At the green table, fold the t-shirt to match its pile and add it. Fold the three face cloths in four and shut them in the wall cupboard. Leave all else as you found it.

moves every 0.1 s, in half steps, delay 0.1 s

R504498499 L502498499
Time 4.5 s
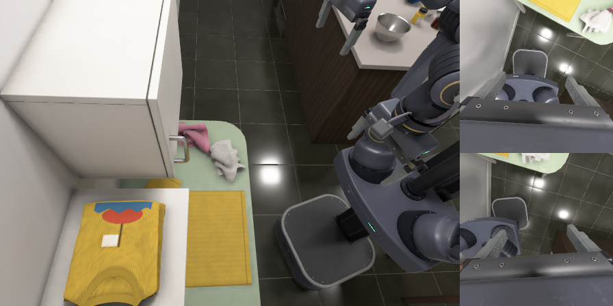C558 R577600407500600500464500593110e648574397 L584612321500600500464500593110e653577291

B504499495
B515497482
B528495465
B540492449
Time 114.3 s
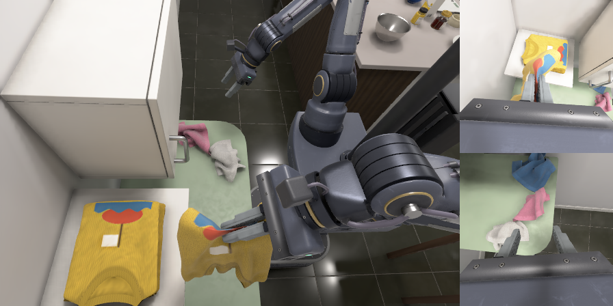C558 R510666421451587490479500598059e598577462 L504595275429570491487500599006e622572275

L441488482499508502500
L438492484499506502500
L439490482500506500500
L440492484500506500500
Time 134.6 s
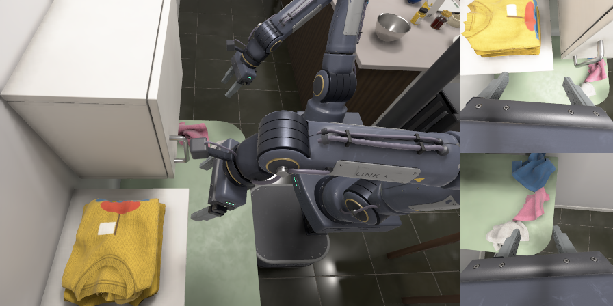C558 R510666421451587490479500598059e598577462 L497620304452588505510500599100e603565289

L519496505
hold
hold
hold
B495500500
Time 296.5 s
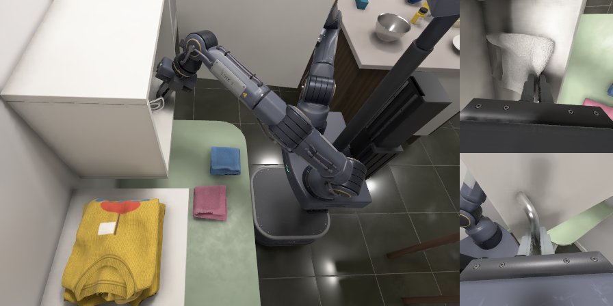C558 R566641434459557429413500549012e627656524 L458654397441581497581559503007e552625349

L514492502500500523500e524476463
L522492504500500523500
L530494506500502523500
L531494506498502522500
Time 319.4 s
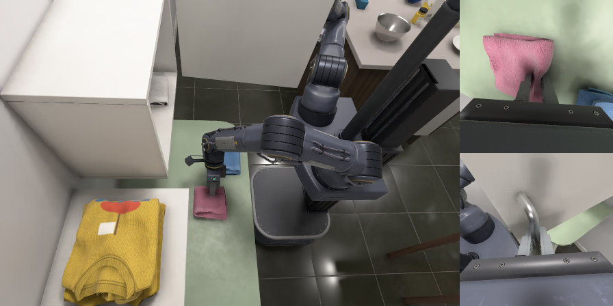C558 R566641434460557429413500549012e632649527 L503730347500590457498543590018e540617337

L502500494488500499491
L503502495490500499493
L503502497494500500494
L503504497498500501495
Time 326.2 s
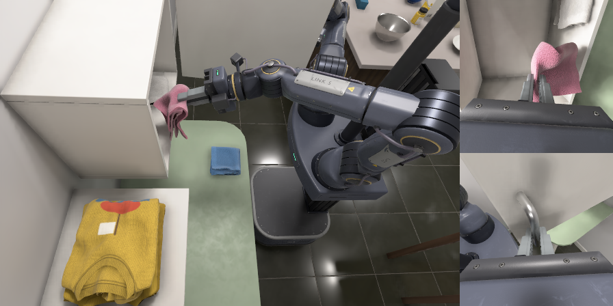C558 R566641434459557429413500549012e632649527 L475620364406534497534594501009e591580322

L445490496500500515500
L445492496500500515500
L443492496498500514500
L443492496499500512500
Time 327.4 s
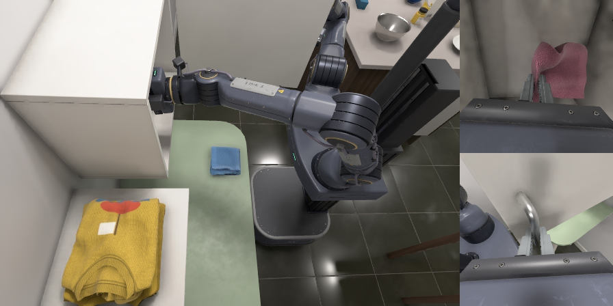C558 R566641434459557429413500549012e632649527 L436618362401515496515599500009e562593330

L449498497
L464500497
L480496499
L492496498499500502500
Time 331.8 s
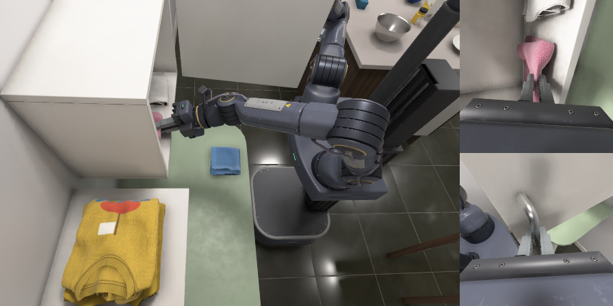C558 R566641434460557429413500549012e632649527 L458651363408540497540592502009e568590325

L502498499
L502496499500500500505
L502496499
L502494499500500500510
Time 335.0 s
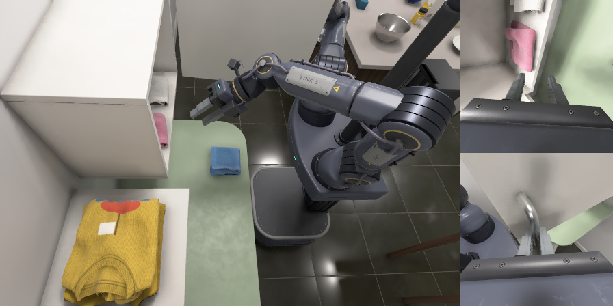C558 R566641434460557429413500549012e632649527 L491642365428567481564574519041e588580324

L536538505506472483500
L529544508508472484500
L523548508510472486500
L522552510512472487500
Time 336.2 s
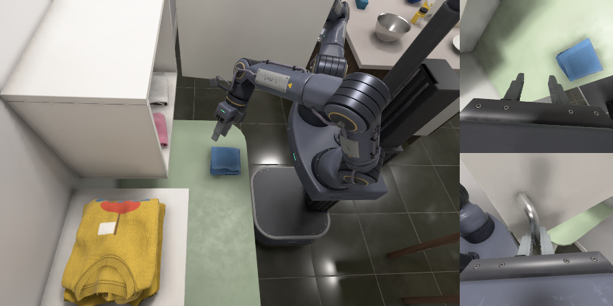C558 R566641434460557429413500549012e632649527 L506674373473590466552544573044e567588338

L521552516513472489500e466524510
L517556521515470491500e464526509
L512560524514470493500
L509562527514472495500
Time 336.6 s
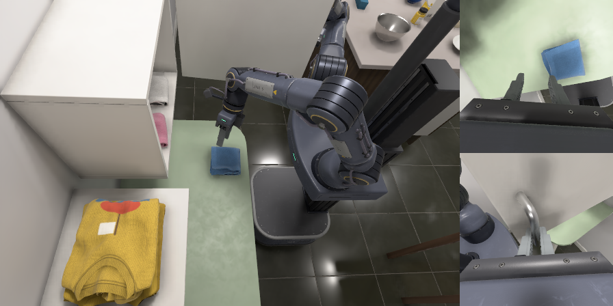C558 R566641434460557429413500549012e632649527 L510687378486595470537533587044e560593341

L509562527515472498500
L509562527515470498500
L511562528516470496500
L509562529516470496500
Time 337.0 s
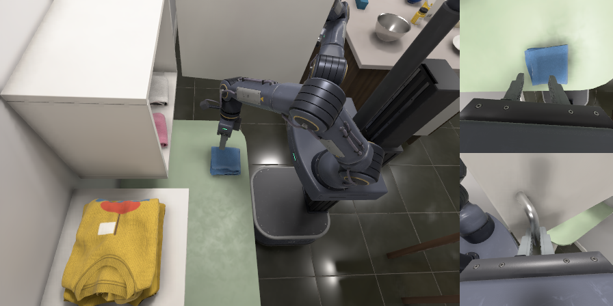C558 R566641434460557429413500549012e632649527 L511701384495598479517522596044e553599345

L509562529513472497500
L507556527506480500500
L505552528500488500500
L503552528498490499500
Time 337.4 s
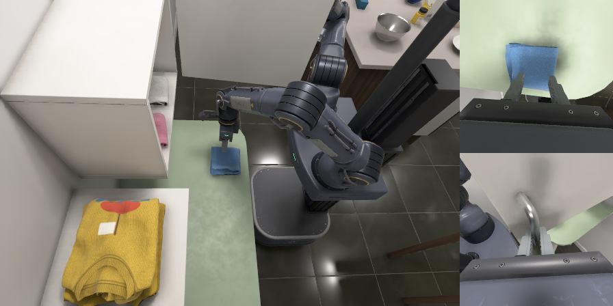C558 R566641434460557429413500549012e632649527 L513714391500599483501517599044e547606351

L502548525498492501500
L503536519498494501500e483528527
L503520511
L501508502500498500500
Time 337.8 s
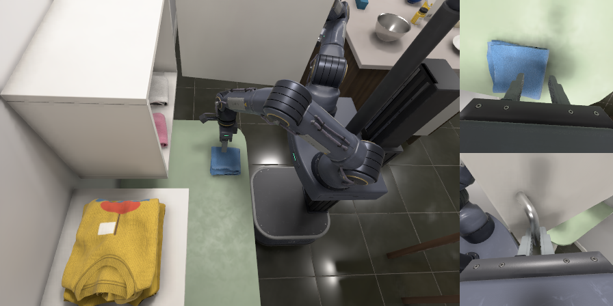C558 R566641434460557429413500549012e632649527 L513722395500598481497519598044e544612357

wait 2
L502498499
hold
L501502498
L501506498
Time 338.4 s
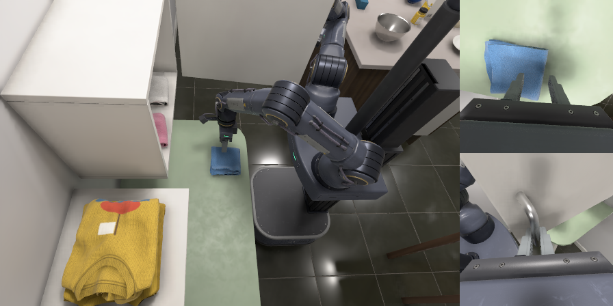C558 R566641434460557429413500549012e632649527 L513723395500598481496519598044e543612357

L501512498498502499500
L501516498498504501500
L501518498498504501500
L499518498
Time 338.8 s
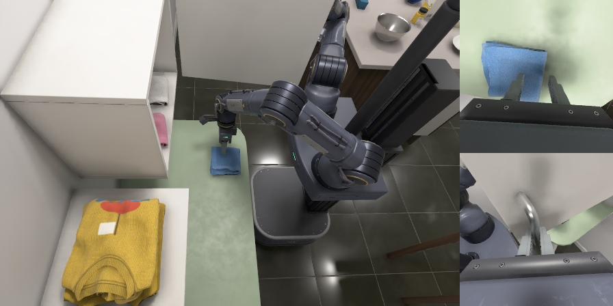C558 R566641434460557429413500549012e632649527 L512726395500598479498520598044e542614359

L499516498498502499500
L501516498498504499500
L501512498
L501506498498502501496
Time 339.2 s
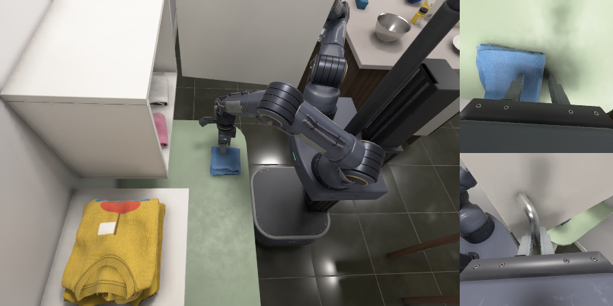C558 R566641434460557429413500549012e632649527 L512730395500598478500522598044e541617361

L501502496496500501500
L500500494492500500490
L500500492492500500500
L502500492492500500493
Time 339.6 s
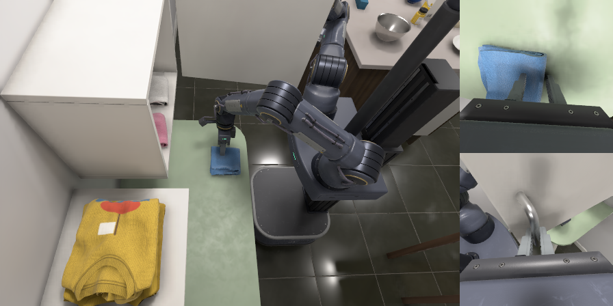C558 R566641434460557429413500549012e632649527 L512730394499596473500527596034e541617364

L503500490490500499500
L502500492489500501494
L502500492489500501500
L502500494490500499496
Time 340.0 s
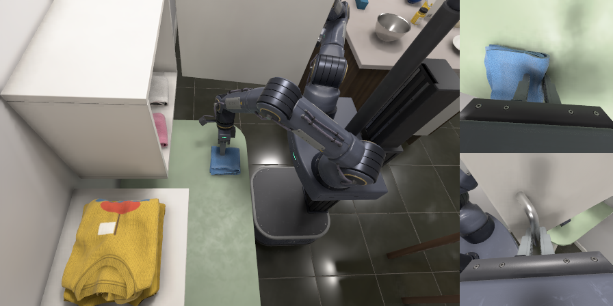C558 R566641434460557429413500549012e632649527 L512730393499594465500535594024e542618367

L502500492490500499500
L502500492492500500496
L502500494494500500500
L502500494494500500491
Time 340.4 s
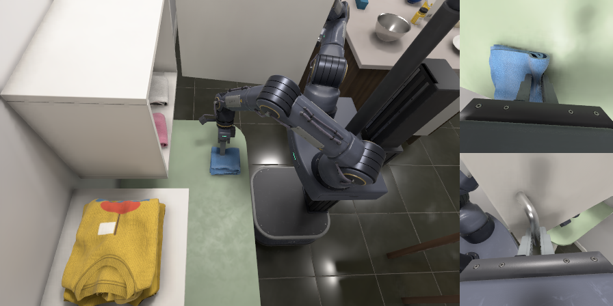C558 R566641434460557429413500549012e632649527 L512730392499591459500541591018e542620370

L502502494494500500491
L502502492496500501494
L503502495498500499494
L503502495500500500495
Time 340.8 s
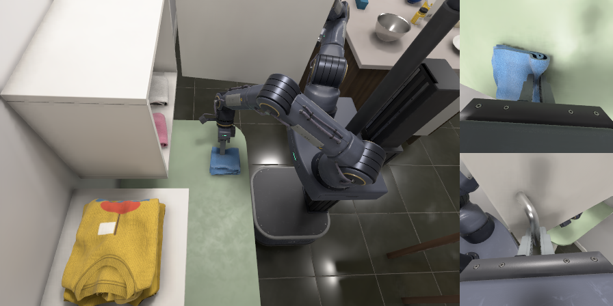C558 R566641434460557429413500549012e632649527 L512729392499590456500544590010e542620372

L503502497500500500495
L503502497500500500495
hold
hold
L502498492504500499500
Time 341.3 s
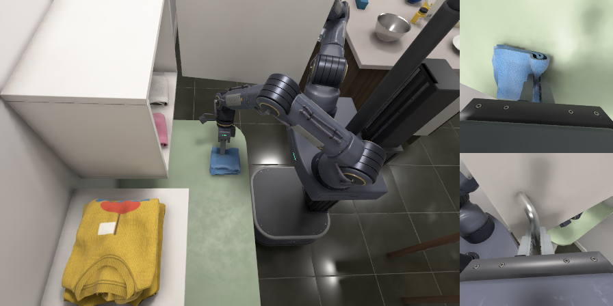C558 R566641434460557429413500549012e632649527 L512729392499590456500544590010e542620372

L504490486508500500500
L505480481510500501500
L504472478513500499500
L502462476513500499500
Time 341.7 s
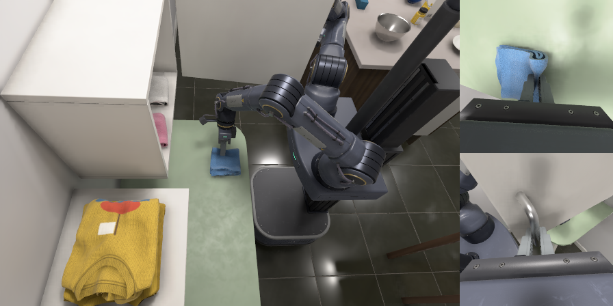C558 R566641434460557429413500549012e632649527 L512725388499593463501537593009e543615365

L501452473510504501500
L500440467502510501500e521458452
L500430461496514499500
L498426458496514499500
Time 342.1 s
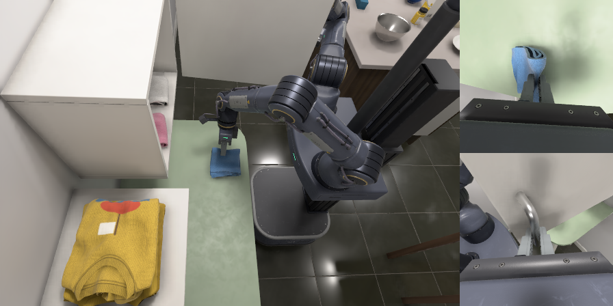C558 R566641434460557429413500549012e632649527 L512713382497594466507535594009e548606355

L498422458496516501500
L499426465491520502500
L497432472489524503500
L497436481488526505500
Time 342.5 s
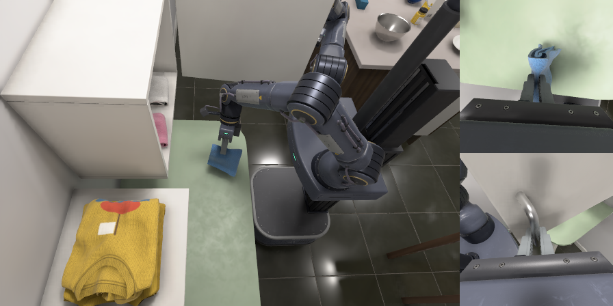C558 R566641434460557429413500549012e632649527 L511697374490592462520540590009e556596348

L495436486488530507500
L495438488488530507500
L495436488488530507500
L495436488487530509500
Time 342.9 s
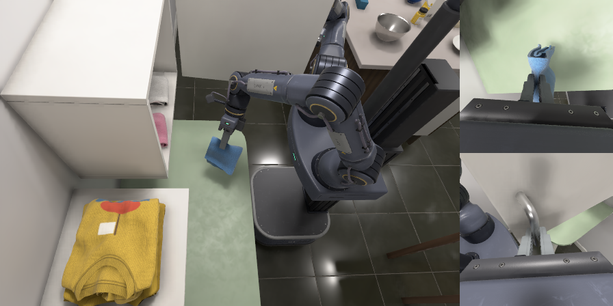C558 R566641434460557429413500549012e632649527 L509683372476587458536549579008e564589345

L495438488487530509500
L495438488486530507500
L497438489486530507500
L496436491488532507500
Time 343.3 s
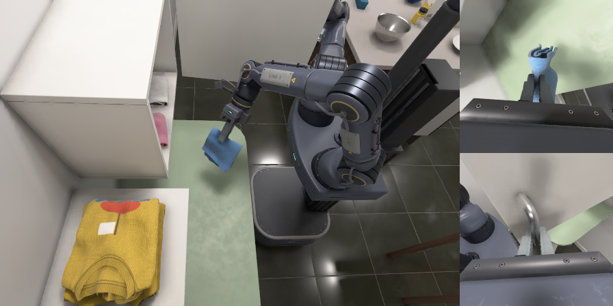C558 R566641434460557429413500549012e632649527 L508670370461581456550558564008e573584341

L496436491488532507500
L494436490487530509500
L494438490487530509500
L489436493489528512500
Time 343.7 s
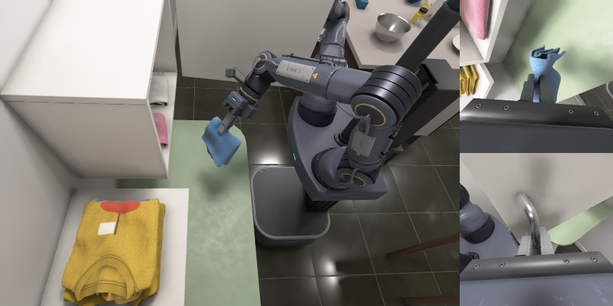C558 R566641434460557429413500549012e632649527 L506656368446575460559567546008e582580335

L483436495492526516500
L480436499491528518500
L480434499491528518500
L480432499493528519500
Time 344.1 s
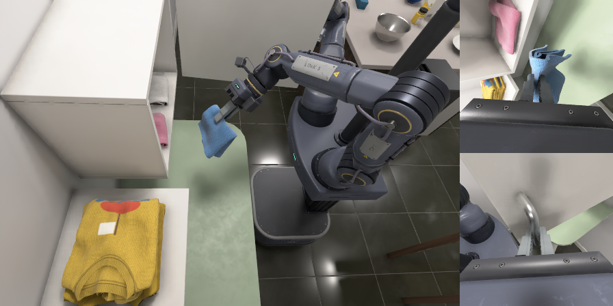C558 R566641434460557429413500549012e632649527 L502642368430564469558576529008e590578330

L480434499493528519500
L480432499493528519500
L482434499493526519500
L480438499493524519500
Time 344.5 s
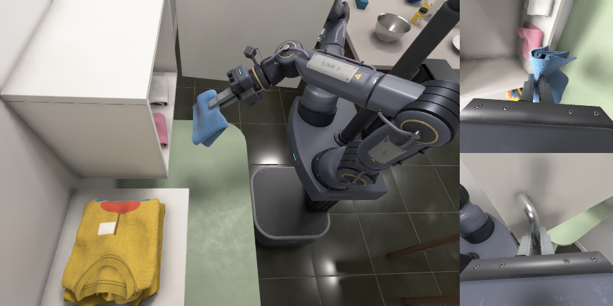C558 R566641434460557429413500549012e632649527 L497628368417553481551585514008e598578324

L474442497493522519500
L460460494494514517500
L446478492496506515500
L440488493498502516500
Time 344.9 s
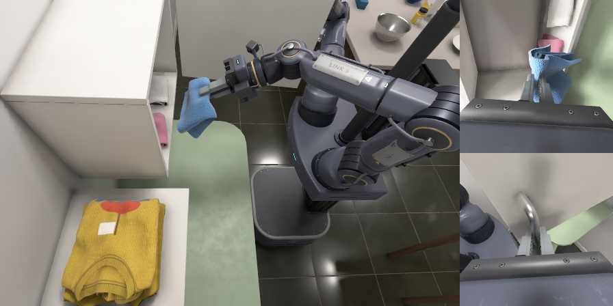C558 R566641434459557429413500549012e632649527 L488619368410542489541591505008e599578323

L440488491498500516500
L440486493498500516500
L442486493498500514500
L458490493499500512500
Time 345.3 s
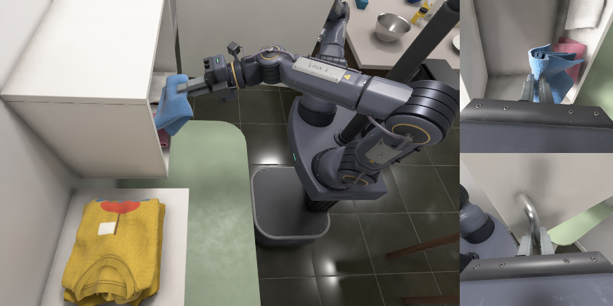C558 R566641434459557429413500549012e632649527 L475616367406532488532595504008e590579326

L477492494500500508500
L493496496
L501498498
hold
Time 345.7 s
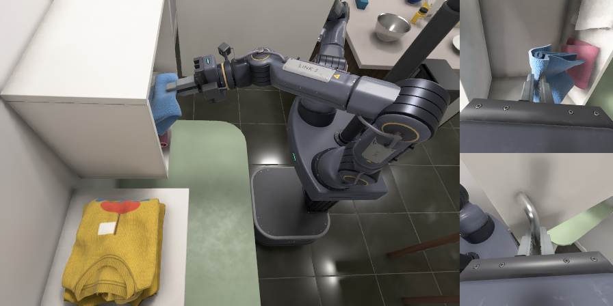C558 R566641434459557429413500549012e632649527 L471616366405529488529596504008e588580327

hold
hold
hold
hold
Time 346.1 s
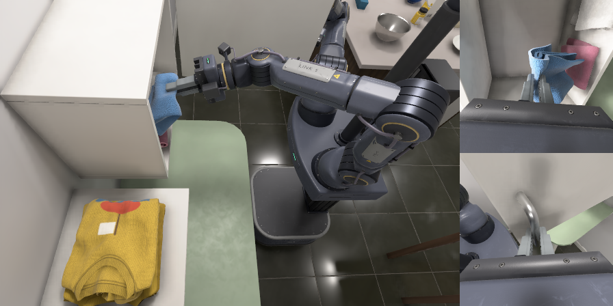C558 R566641434459557429413500549012e632649527 L471616366405529488529596504008e588580327

hold
hold
hold
hold
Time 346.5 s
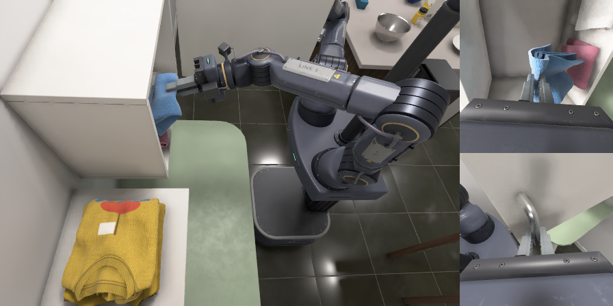C558 R566641434459557429413500549012e632649527 L471616366405529488529596504008e588580327

hold
hold
L493498496499500504500
L483496495500500508500
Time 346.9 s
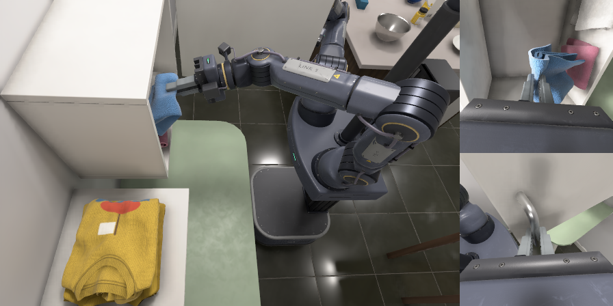C558 R566641434459557429413500549012e632649527 L471616366405528488528596503008e588580327

L470494494499500510500
L463494492499500512500
L461496492498500514500
L461494492498500514500
